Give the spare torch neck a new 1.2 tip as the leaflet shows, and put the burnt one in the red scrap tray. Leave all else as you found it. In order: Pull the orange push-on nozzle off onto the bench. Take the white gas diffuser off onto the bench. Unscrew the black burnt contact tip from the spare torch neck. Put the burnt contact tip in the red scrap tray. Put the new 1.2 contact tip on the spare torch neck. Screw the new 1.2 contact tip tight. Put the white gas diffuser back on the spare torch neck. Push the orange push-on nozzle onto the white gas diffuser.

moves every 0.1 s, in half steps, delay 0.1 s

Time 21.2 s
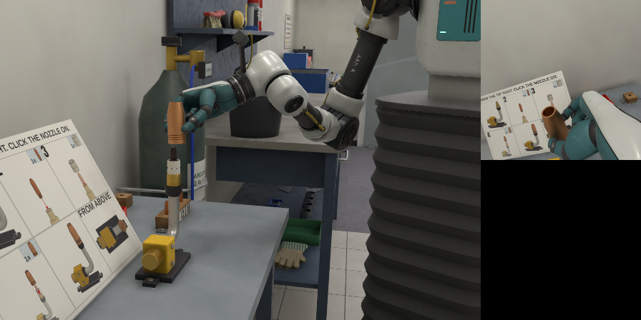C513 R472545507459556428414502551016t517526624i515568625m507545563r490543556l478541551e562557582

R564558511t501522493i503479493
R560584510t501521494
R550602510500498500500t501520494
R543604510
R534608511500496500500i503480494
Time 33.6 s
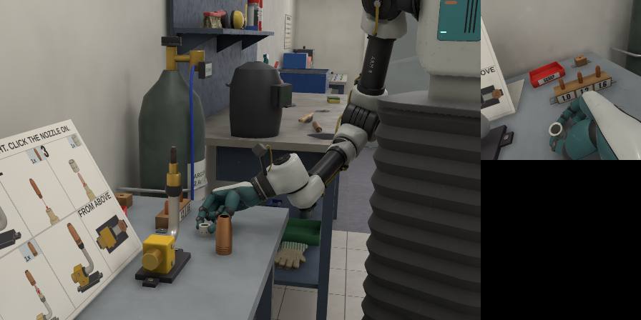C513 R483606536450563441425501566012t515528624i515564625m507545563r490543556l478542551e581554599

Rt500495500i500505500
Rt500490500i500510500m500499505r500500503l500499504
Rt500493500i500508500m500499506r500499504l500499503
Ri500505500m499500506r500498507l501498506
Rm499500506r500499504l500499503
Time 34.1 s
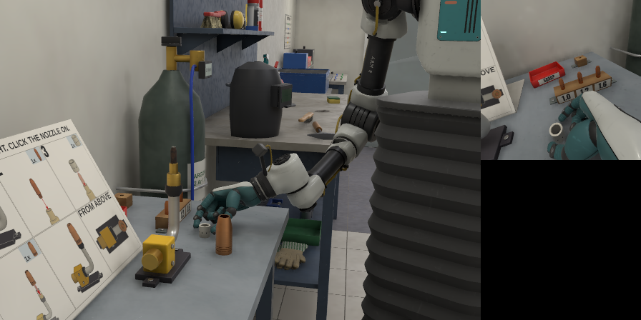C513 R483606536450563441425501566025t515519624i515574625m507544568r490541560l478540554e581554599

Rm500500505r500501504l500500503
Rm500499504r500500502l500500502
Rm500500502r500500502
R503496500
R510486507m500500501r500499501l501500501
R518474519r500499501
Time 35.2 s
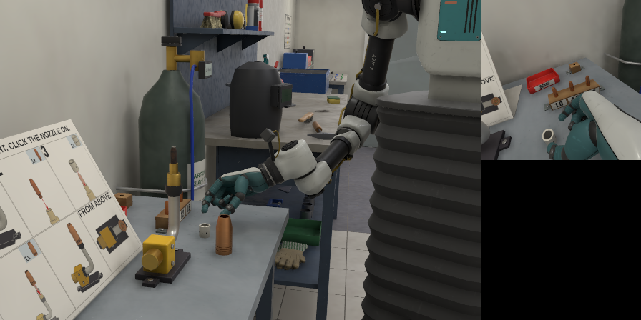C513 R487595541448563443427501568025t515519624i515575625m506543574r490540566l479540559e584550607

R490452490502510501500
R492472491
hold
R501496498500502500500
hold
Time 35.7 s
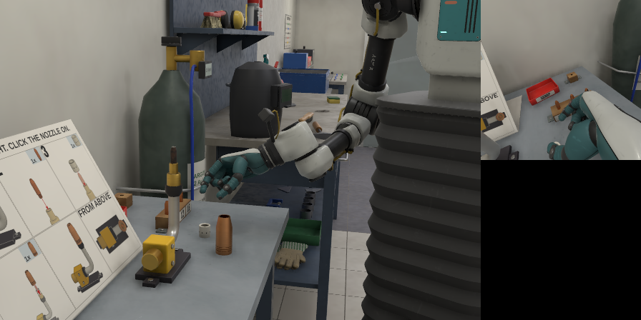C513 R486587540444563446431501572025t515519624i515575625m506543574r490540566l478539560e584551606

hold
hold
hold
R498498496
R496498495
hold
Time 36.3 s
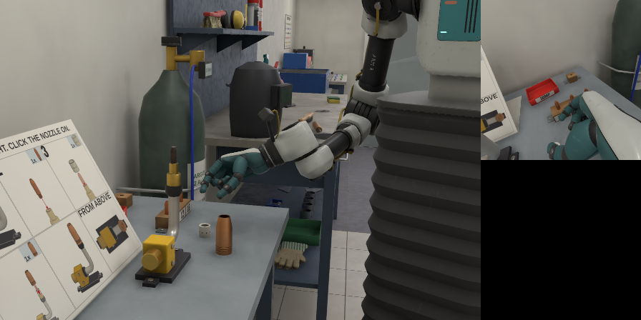C513 R485587540444563446431501573025t515519624i515575625m506543574r490540566l478539560e583551605

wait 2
R502498497t500499501i500501501m500500501
Rt500493502i501509502m499501512
Rt500482501i502519501m498513533
R500498497t500474499i505522499m499543547
Rt500476497i504520498m499557538
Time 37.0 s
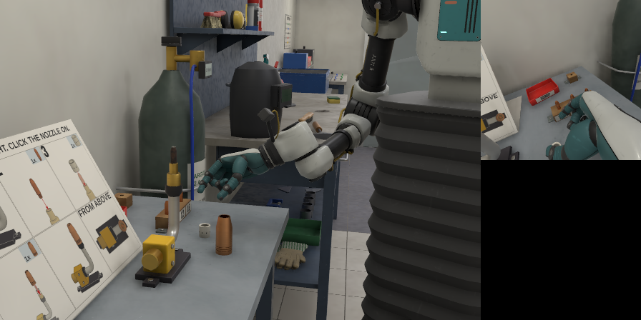C513 R486587540444563446431501573046t515508626i516588627m505548598r490540566l478539560e584551605

Ri506514497m502545517
Rm502526502
Rm501511499
hold
Ri501500500
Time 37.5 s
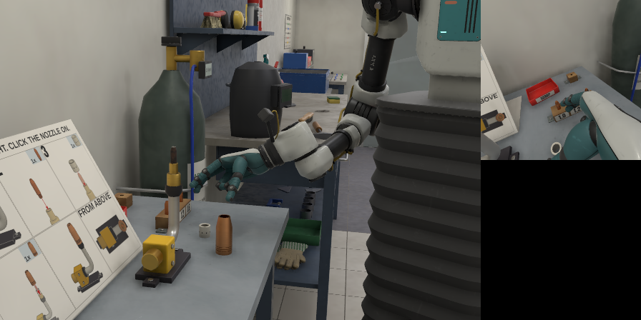C513 R485587540444563446431501573096t515488623i523606624m506605625r490540566l478539560e583551605

Rm500501500
hold
R498490493500502500500t500513501i500488501m500491500
R486466482499508502500t500516501i500484501m500488500
R475442466499514502500t500515501i500485501m500488500
R465424446502518501500t500512500i500487500m500488500
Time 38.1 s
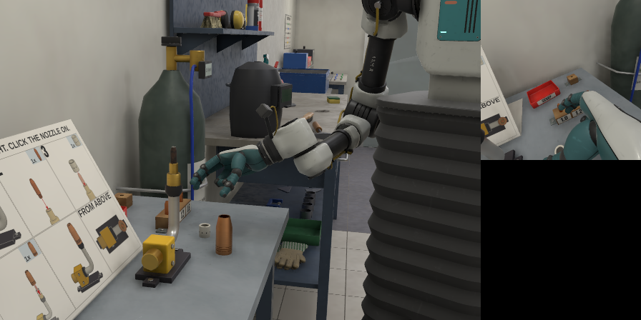C513 R483581537441562449435501576075t515503624i524591625m506595625r490540566l478539560e582554600

R464420431502522501500t500514500i500487500m500488500
R467420418502524501500t500514500i500488500m500488500
R476430409500524500500t500512500i500488500m500488500
R480440403499522502500t500510500i500488500m500488500
R480452407500520503500t500509500i500488500m500488500
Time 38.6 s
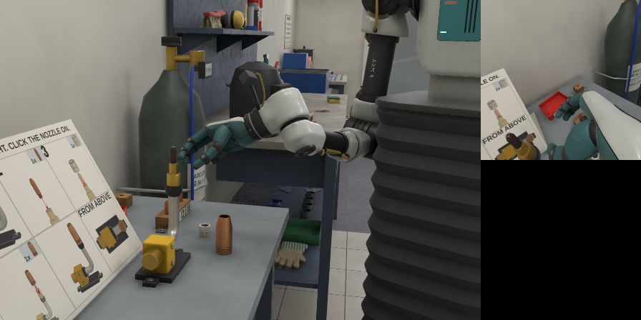C513 R474563517431562462452500588039t515521624i524572625m506577625r490540566l479539560e575561563

R475468426502516501500t500509500i500495500m500488500
R473482452500512500500t500503500i500496500m500495500
R484492478t500503500m500495500
R495496494t500503499i500497499m500499499l500501499
Rt500501500i500499500m500499500l500501500
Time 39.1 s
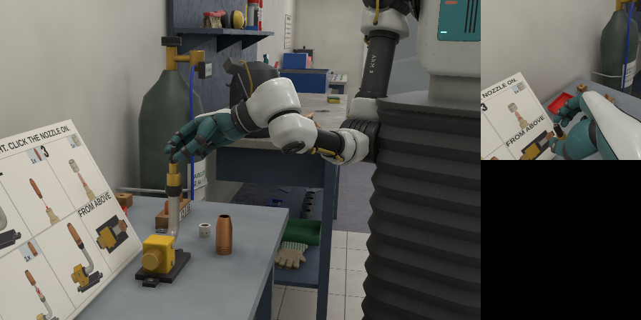C513 R469559506428562469460500592021t515528624i524564625m506565625r490540566l478539560e570558547

Rt500503500i500499500m500499500
Rt501506498i499497499m500497499r500500498l501500499
Rt501500500i500501500m500499500r500499500l501500500
Rt500498500r500500501
Rr500500501
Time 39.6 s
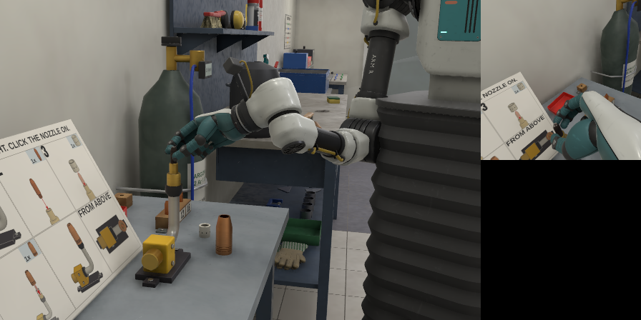C513 R469559506428562468460500591018t516531624i524564625m506564625r490540566l479539559e570558547

R503496502
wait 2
R503498500
hold
Rt500502500i500498500m500498500
R503496500t500505500i500495500m500496500
hold
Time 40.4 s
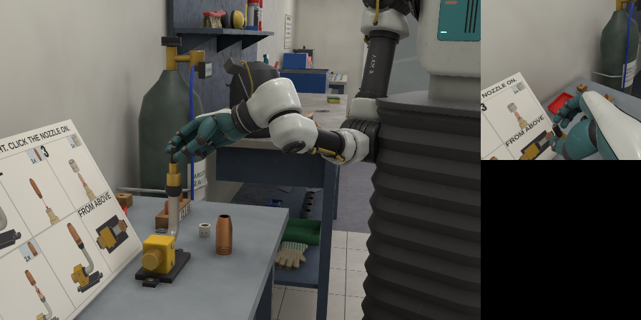C513 R469559507428562468460500591019t515530624i524564625m506563625r490540566l479539560e570558548

Rt500504500i500495500m501496500
Rt500503500i500495500m501496500
Rt500503500i500495500m500496500
Rt500499500i500499500m500495500
Rt500501499i499497499m500499499
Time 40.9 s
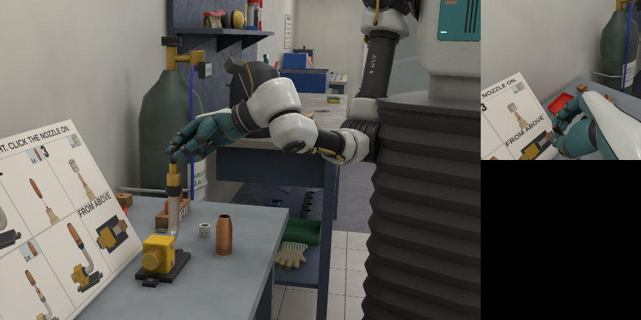C513 R470559507428562468460500591008t515534624i524558626m507557626r490540566l479539560e570558548

Rt502520493i497489496m499491496r500500498l500500499
Rt504537482i496481492m498484491r500500497l500500497
Rt506544474i495476488m498480488
Rr500500497
Rt509542474m502480488r500500497l501501498
Rt507538478i495479489m500481489l501501498
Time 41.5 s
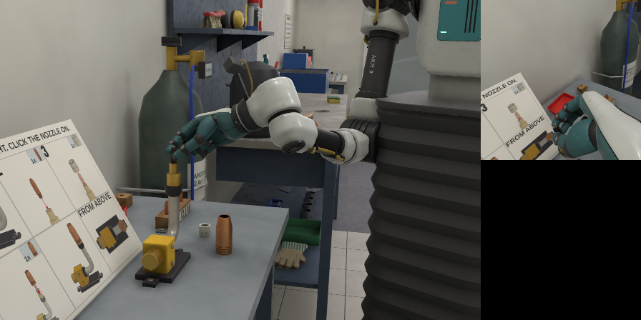C513 R469559507428562468460500591003t514538623i524555625m506556625r490540563l479540557e570558548

Rt507539478i495478489r500500497l501501498
Rt507540476i494477488m499480488l500500498
Rt508541474m499479487r500501497l500500498
Ri495476487l500500498
Ri494477488r500501498l500501498
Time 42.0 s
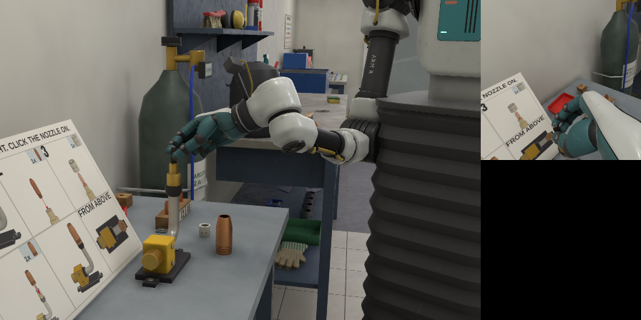C513 R469559507428562468460500591003t515538623i525555625m506556625r490541559l479541553e570558548

R502498501499494502500t507541475r500501498
R500496503499484502500
R500498503499480502500
R500498503500480500500i494476488r499501499l500500499
R500498503500480500500
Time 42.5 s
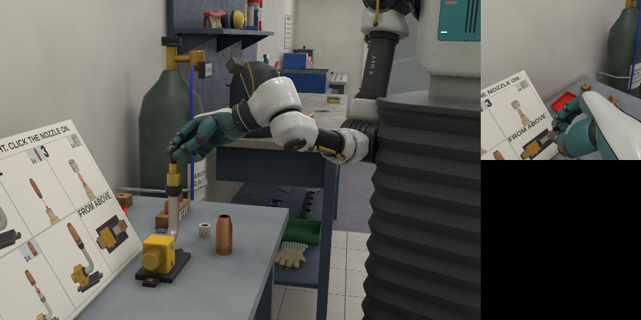C513 R469559507431562461451500587003t516537623i524556625m507556624r490542557l478541552e570559553

R500498503500480500500
R500498503499482502500
R500498503499482502500
R500498503500480500500
R500496503500480500500
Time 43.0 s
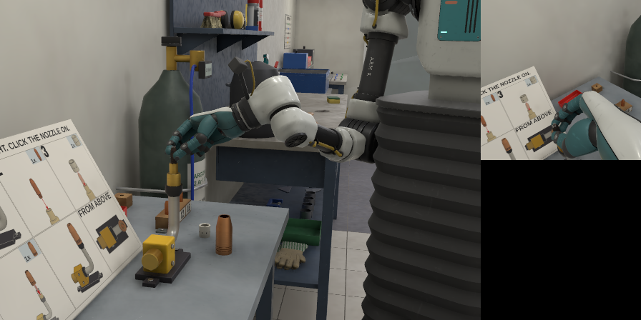C513 R469559507439562451437500578003t516537623i525555625m507556624r490542556l478541551e570560561

R500498503500482500500
R502498501499482502500
R502498501500480500500
R500496503498480499500
R500498503500482500500
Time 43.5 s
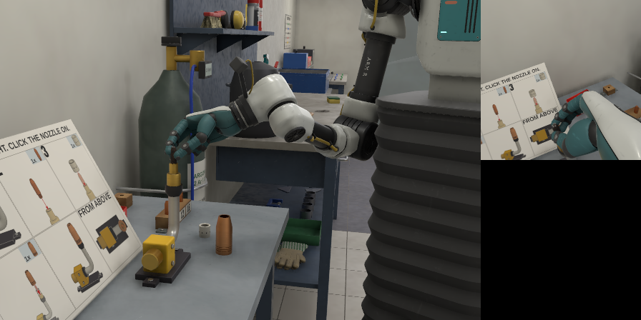C513 R469559507448562441425500566003t516537623i525555626m507556625r490542556l478541551e567560570

R502498501499482502500
R502498501500482500500
R500496503500482500500
R500498503500482500500
R502498501500482500500
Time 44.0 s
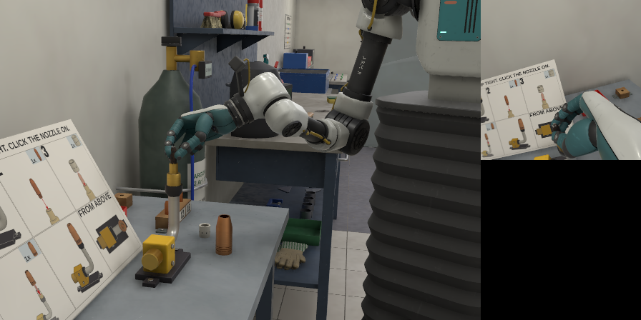C513 R469559507458562433415500553003t515538623i525555626m507556625r490542556l478541551e563557580

R502496501498486499500
hold
hold
R503498500500490500500
R499498502500476500500t506540477m498480488r500501500
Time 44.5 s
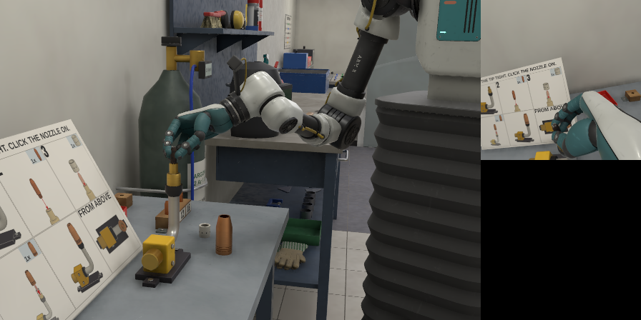C513 R469559507464562430411500545003t515538623i525556626m507556625r490542556l478541551e560555586

R498498503500462500500t506538478
R495498504500452500500
R495498504500442500500t507537479i494477488m499480489
R495500504498438499500
R494500501500444497500t507536480m499481489
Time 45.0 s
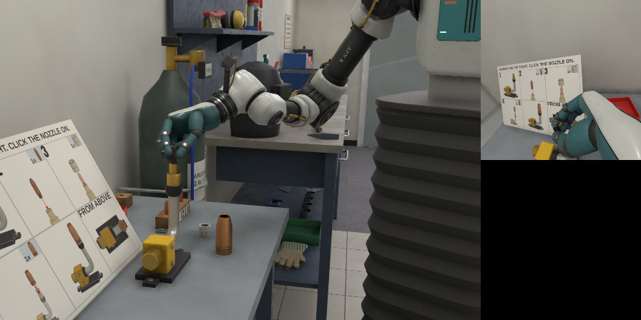C513 R468559507494562422400499507003t515538623i524556626m506557625r490543556l478541551e543537609

R497498500501452498500
R497498500500460500500
R498498499500468500500t506535481i494477488
R500496500500476500500
hold
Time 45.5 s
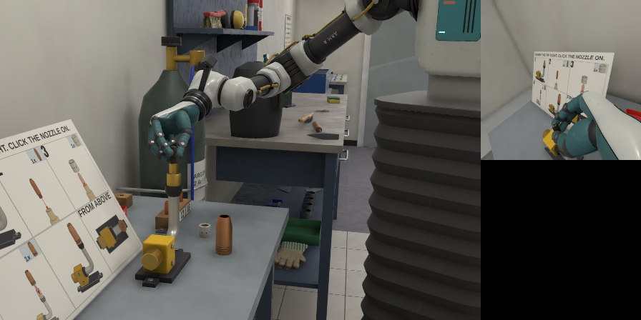C513 R468559508524562425405500470003t515538623i525556626m507557625r490543556l478541551e531522614

R503496500
hold
hold
Rt503521492i496487495m498489495
Rt500502500i500499500m500499500
Rt500498500i500502500m500502500
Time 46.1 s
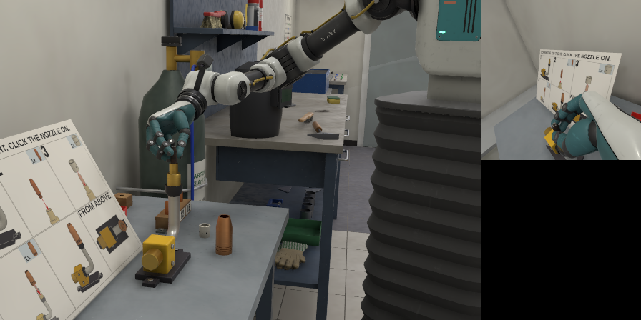C513 R468559508526562426406500467004t515538623i525556626m506557625r490543556l478541551e530521614

Rt500496500i500504500m501504500
Rt500493500i499508499m501508500r500499502l500499501
Rt500493500m500508500r500497503l500499504
Ri499505499m499505500r500498506l500499503
Rt500498500i499501500m499500500r500500504l501499505
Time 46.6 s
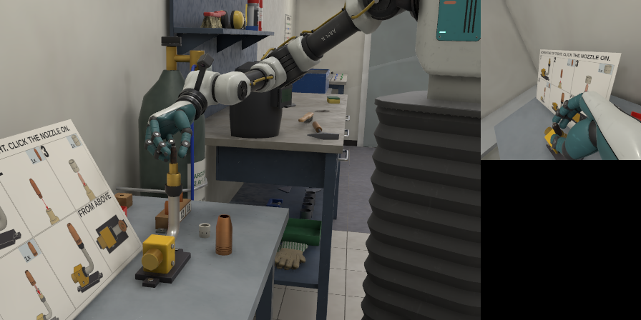C513 R468559508526562426406500467020t515530624i525565625m507565625r490541558l478540553e530521614

Ri499499500r500500503
Rr500500502l500500503
R500498503t500500501r500500502l500500502
R498498509r500500502
R498498513r500500502l501500501
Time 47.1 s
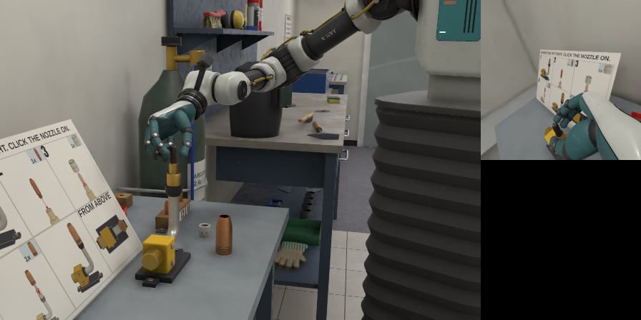C513 R468559508526562426406500467021t515529624i524565625m506564625r490541563l478540558e530520615

Rr500500502l501500501
hold
Rr500499501
Rl500499501
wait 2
R502496497
hold
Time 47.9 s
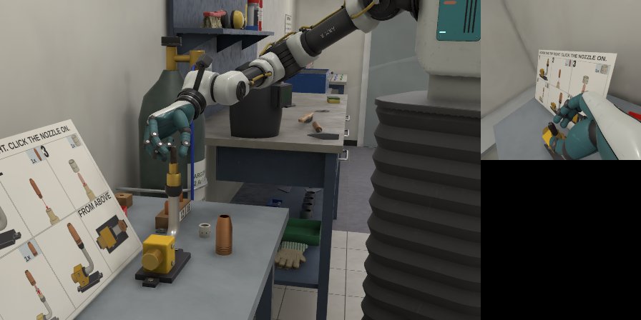C513 R467559510526562426406500467021t515529625i524565625m506564625r490540566l478539560e529518616

hold
R504496498
hold
hold
Rt500497500i500505501m500497498
Rt500485502i498518503m499486488
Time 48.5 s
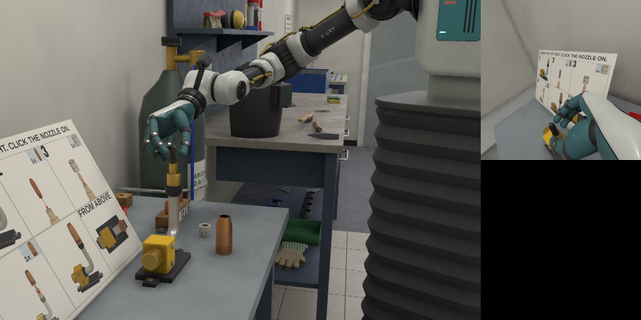C513 R467558510526562426406500467021t515529625i524565625m506564625r490540566l478539560e529518616

Rt500471501i498532501m499479470
Rt500465498i494534497m500483457
Rt500472497i494523496m501495465
Ri494511497m501501481
Rm500500493
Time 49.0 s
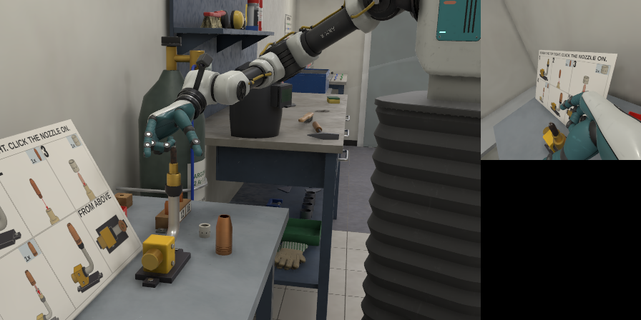C513 R467558510526562426406500467068t515491624i518604624m506544579r490540566l478539560e529518616

Rm500499497
Rt500504501i499496501
R505498496509508502500t500516501i499488501
R508496496516518505500i500488501
R509494494522524507500t500512500i500490500
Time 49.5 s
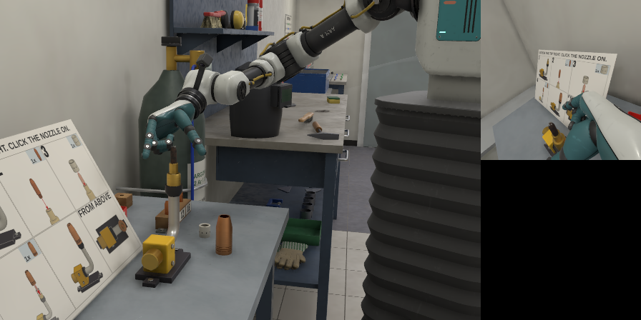C513 R468559510523565427405501470057t515498625i515596626m506543575r490540566l478539560e531521615

R509492492528528506500t500511500i500490500
R508492489534534505500t500514500i500489500
R508492489536540505500t500514500i500489500
R507494488539542502500t500511500i500489500
R505494486541544498500t500509500i500488500
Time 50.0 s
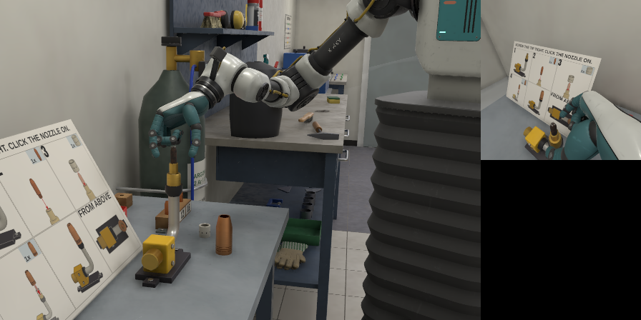C513 R468558509500583444400500500030t515517624i515580626m506543575r490540566l478539560e541544595

R505494484544544495500t500508500i500487500
R505496484550550487500t500507500i500494500
R502498481554556481500t500503500i500495500
R503496480551552478500
R500496483542542481500t501504499i501492498m500500499l500501499
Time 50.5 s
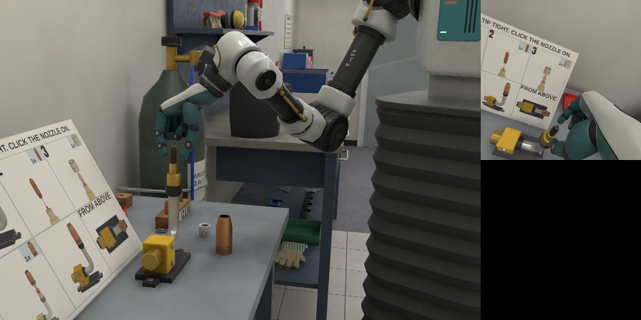C513 R468558507494599484410501543014t515527625i515567626m506543574r490540566l478539560e547550545

R500496493525528486500t500502500i500499500m500501500l500501500
Rm500501500
Rm500500501
hold
hold
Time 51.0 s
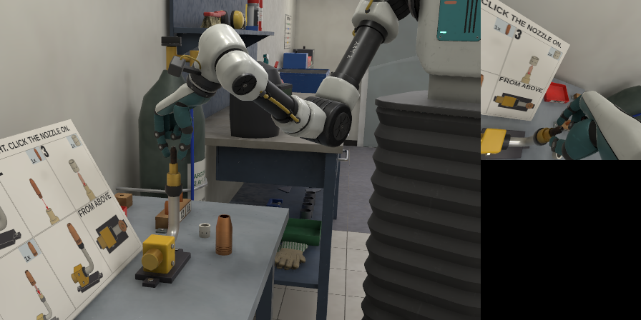C513 R468558507500600500418500558011t515528624i515566626m506544574r490540566l478540560e545546537

hold
R502498497t500506500i500493500
hold
Rt500506500i501493500
R502496501500496500500t500505500i501493500
